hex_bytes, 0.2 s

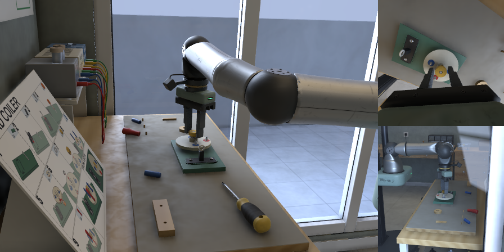R 26 349 974, 0 100 0, -68 0 73, 36. Base. Camera 429, 1 32 95, 100 -3 0

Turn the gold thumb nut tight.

8027FC8007FB800336ABF800800800
